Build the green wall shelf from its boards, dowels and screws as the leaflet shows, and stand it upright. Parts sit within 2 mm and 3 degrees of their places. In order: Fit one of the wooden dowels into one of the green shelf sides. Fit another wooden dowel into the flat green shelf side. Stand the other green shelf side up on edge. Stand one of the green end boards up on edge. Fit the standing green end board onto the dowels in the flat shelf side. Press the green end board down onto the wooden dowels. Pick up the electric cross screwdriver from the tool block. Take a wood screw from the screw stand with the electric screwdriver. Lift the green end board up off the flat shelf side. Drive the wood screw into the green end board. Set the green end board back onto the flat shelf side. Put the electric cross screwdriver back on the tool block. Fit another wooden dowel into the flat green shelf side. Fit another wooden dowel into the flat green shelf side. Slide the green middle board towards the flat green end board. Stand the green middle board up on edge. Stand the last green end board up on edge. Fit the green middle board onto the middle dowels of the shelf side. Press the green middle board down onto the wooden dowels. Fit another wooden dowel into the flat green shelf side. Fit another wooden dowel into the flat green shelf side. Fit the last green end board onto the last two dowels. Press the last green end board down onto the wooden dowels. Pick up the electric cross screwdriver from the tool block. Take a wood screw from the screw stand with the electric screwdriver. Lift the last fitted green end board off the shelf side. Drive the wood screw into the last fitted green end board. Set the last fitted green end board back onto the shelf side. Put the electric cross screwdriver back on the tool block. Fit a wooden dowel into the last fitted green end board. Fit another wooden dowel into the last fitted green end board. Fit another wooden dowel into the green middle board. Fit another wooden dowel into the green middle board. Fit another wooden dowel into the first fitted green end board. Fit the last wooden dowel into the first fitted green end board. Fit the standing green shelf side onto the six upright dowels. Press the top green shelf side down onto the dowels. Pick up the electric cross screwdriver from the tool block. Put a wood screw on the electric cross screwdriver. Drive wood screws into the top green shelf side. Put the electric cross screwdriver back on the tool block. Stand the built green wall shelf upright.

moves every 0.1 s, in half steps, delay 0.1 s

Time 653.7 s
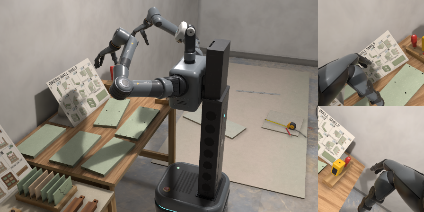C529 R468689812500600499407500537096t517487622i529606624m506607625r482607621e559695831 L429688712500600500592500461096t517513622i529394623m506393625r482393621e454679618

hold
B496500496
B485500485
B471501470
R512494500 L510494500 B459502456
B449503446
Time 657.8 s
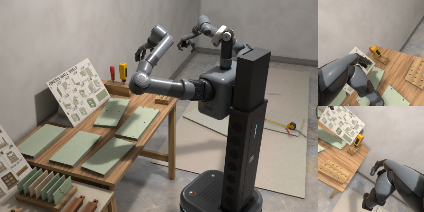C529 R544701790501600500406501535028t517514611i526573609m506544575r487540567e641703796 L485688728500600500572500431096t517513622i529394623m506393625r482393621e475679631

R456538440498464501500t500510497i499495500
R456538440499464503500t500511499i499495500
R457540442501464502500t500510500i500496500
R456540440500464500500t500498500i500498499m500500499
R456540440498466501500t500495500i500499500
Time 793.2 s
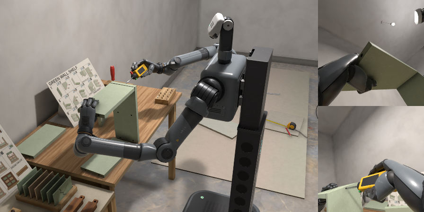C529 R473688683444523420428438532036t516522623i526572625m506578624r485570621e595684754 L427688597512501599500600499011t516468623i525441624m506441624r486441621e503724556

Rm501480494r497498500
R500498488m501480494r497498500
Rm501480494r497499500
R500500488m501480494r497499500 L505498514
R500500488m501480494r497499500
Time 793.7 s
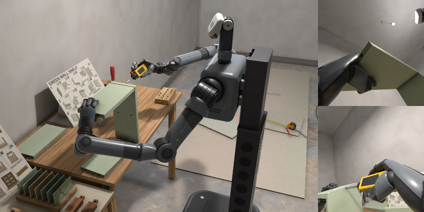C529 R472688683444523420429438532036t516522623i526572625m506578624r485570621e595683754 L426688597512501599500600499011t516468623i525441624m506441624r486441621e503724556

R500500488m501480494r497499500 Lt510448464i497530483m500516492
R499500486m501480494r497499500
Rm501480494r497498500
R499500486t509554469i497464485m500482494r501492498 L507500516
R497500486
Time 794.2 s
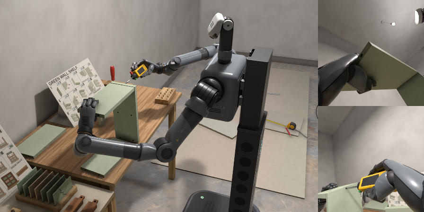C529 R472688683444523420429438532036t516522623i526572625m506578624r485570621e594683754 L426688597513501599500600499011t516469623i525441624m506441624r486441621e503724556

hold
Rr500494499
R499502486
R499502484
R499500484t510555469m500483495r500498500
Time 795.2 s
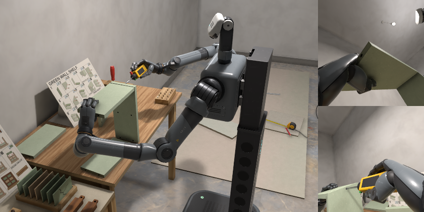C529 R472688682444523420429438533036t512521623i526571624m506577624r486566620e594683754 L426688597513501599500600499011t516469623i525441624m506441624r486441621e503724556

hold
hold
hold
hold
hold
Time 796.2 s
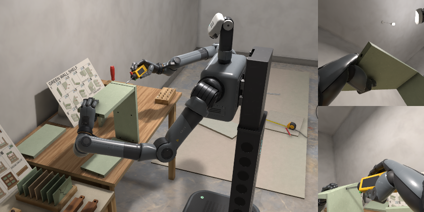C529 R472688682444523420429438533036t512521623i526570624m506577624r486566620e594683754 L427688597513501599500600499011t516469623i525441624m506441624r486441621e503724556

hold
hold
hold
hold
hold
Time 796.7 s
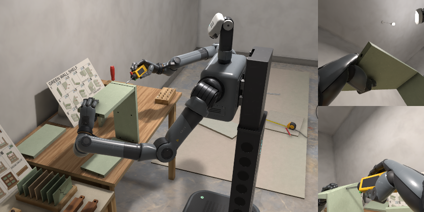C529 R472688682444523420429438533036t512521623i526570624m506577624r486566620e594683754 L427688597513501599500600499011t516469623i525441624m506441624r486441621e503724556

hold
hold
hold
hold
hold
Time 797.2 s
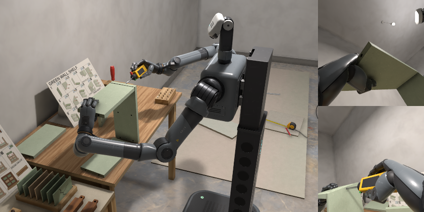C529 R472688682444523420429438533036t512521623i526570624m506577624r486566620e594683754 L427688597513501599500600499011t516469623i525441624m506441624r486441621e503724556

R500500488
hold
R497500486
hold
hold
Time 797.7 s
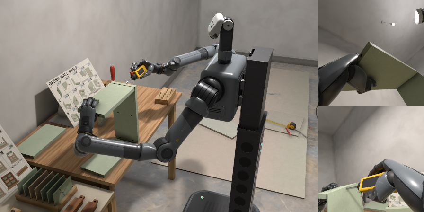C529 R472688682444523421429438533036t511521623i526570624m506577624r486566620e593683754 L426688597513501599500600499011t516469623i525441624m506441624r486441621e503724556

R499502486 L507498518
hold
hold
R499502484
L507500518
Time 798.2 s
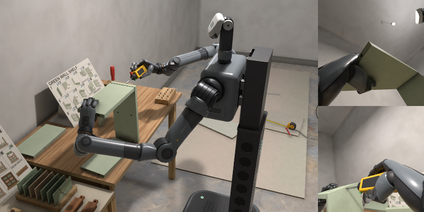C529 R472688682444523421429438533036t511520623i526570624m506577624r486566620e593683754 L427688597513501599500600499011t515469623i525442624m506441624r486441621e503724556

R497500484
R497502484
R499502482
hold
hold
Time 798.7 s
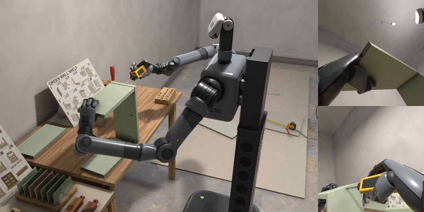C529 R471688681444523421429438533036t510520623i526569624m506577624r486566620e593683754 L427688597513501599500600499011t515469623i525442624m506441624r486441621e503724556

R497502482
L507498520
hold
R499500482
L507500522
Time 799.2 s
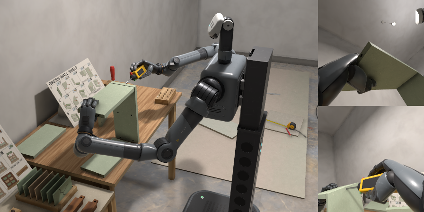C529 R471688681444522421429438533036t510520622i526569624m506577624r486566620e592683754 L427688597513501599501600499011t515469623i525442624m506441624r486441621e503724556

R499502480
R497502480
hold
hold
R499502480
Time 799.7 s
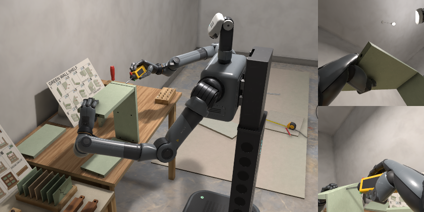C529 R471688681443523421429437533036t509520622i526569624m506577624r486566620e592683754 L426688597513500599501600499011t515469623i525442624m506441624r486441621e503724556

hold
R499502478
L507498522
hold
R499502478 L509498524
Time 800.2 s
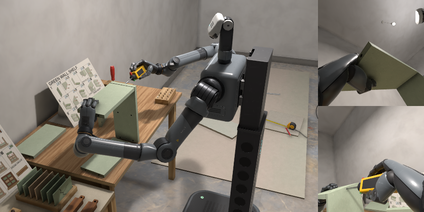C529 R471688680443523421429437533036t508520622i525568624m506577624r486566620e592683754 L426688597513500599501600500011t515469623i525442624m506441624r486441621e503724556

hold
R497502478
hold
R499502476
hold
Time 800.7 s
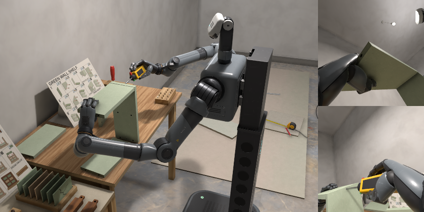C529 R470688680443523421429437533036t508519622i525568624m506577623r486566620e591683754 L426688597513500599501600500011t515469623i525442624m506441624r486441621e503724556

R499502476
hold
R499502476
R499502474
hold
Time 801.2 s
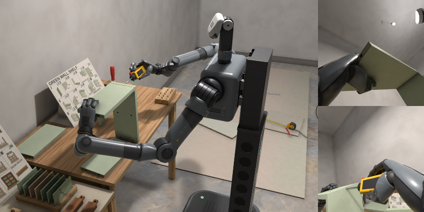C529 R470688680443523421429437533036t507519622i525568623m506577623r486566620e591683754 L426688597513500599501600500011t515469623i525442624m506441624r486441621e504724556

hold
R497502474
hold
R499502474
hold
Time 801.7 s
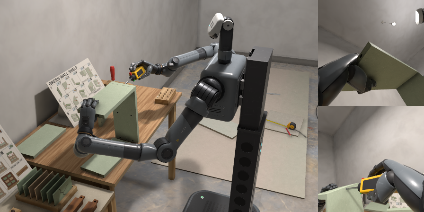C529 R470688680443522421430437533036t506519622i525567623m506576623r486566620e590683754 L426689597513500599501600500011t515469623i525442624m506441624r486441621e503724556

hold
hold
hold
hold
hold
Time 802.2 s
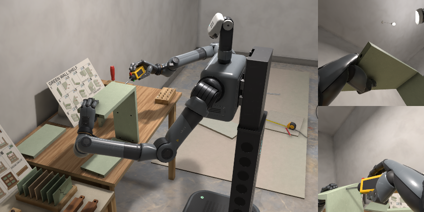C529 R470688679443522421430437533036t506519622i525567623m506576623r486566620e590683754 L426689597513500599501600500011t515469623i525442624m506441624r486441621e503724556

hold
hold
hold
R499502474498496496500
R499502472
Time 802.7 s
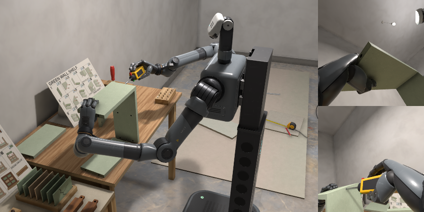C529 R470688679443522421430437533036t505519622i525567623m506576623r486566620e590683754 L426689597513500599501600500011t515469623i525442624m506441624r486441621e503724556

R499502472
hold
R499504474
hold
hold
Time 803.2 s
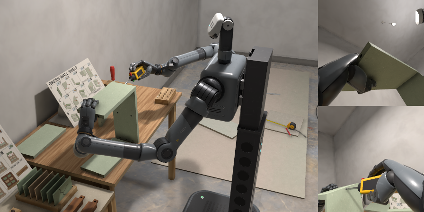C529 R470688679443522421430436533036t505518621i525566623m506576623r486566620e590684754 L426689597513500599501600500011t515469623i525442624m506441624r486441621e503724556

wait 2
R499502472
hold
Rt519558471i498471488
R499504472 L509496526
hold
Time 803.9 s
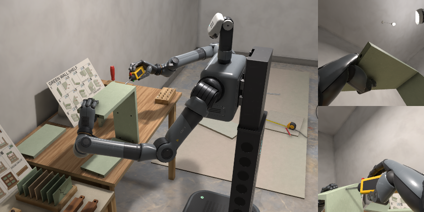C529 R469688679443522421430437533036t504518621i525566623m506576623r486566620e589683754 L426689597513500599501600500011t515469623i525442623m506441624r486441621e503724556

hold
hold
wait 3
R499502472
hold
hold
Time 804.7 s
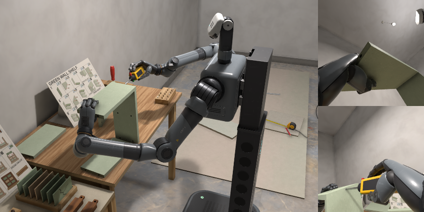C529 R469687679443522421430437533036t504518621i525566623m506576623r486566620e589683754 L426689597513500599501600500011t515469623i525442623m506441624r486441621e503724556

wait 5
R503502480 L509496520
R507502486 L507496514
R510502494 L504496508
R510500502 L502498504
R512498510r500499500 L502498502
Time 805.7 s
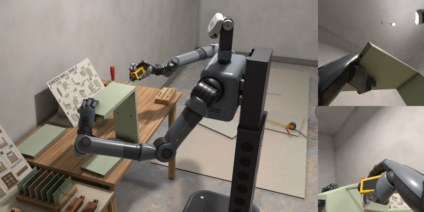C529 R471688679444522420429437533036t507519622i525567623m506576623r486565620e591683754 L426688597513500599500600499011t515469623i525442624m506441624r486441621e503724556

R515498519t515557471r500501500
R517498531i497468486
R515498535
R511500524r500494499
hold
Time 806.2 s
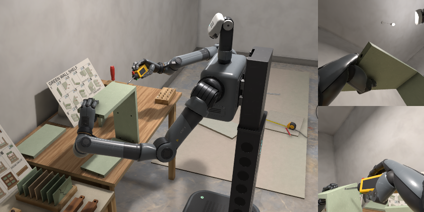C529 R474688685444523420428438532036t508519622i525567624m506576623r486567620e598685753 L427688597513500599500600500011t516469623i525442624m506441624r486441621e503724556

R500498500
Rt514557471r500502501
hold
hold
R509482516t514557471i497469486r500498499 L509484518496498502500
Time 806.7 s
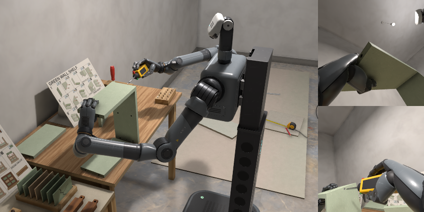C529 R474688686445522420428438532036t507519622i525567624m506576623r486568621e598686753 L427688597513500599500600500011t516469623i525442624m506441624r486441621e503724556

R515462531r501496499 L515472537488498504500
R522444549 L522460557482500509500
R526432557500498500500t514557472r501495499 L527456569480498509500
R529424565r500497499e543598464 L529456575478498509500e504496488
R531420575500502500500e527600461 L529460575476498509500e499492486
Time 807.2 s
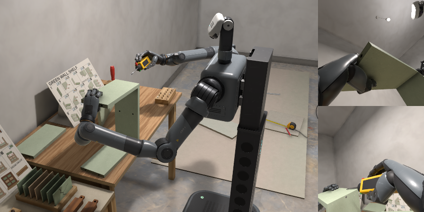C529 R479675697445523420428438531036t507519622i525567624m506576623r486567621e609694749 L432680610513515598494599485011t516469623i525442624m506441624r486441621e504724554

R535414569e517556475 L527466577478498509500e496490490
R538410557t514557472r501496499e512516492 L529470579478498509500e492488492
R544406542e512492502 L529474579476498511500e488486492
R547402534e510482506 L529478581478498509500e484484495
R547402532e506480506 L529482583478498509500e482480497
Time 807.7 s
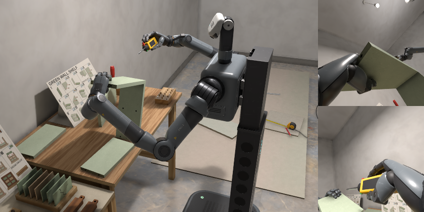C529 R490652712444523420428438532036t506519622i525567624m506576623r486567620e613698746 L441672631511538592485592464011t516469623i525442624m506441624r486441621e500719552

R547402530e502480508 L529488583478498509500e478476499
R547402530e496476510 L527492583476498509500
R547402530t513557472e492472512 L527496583476498511500
R545406530 L527502583478498511500
R541414526 L527506581478498509500
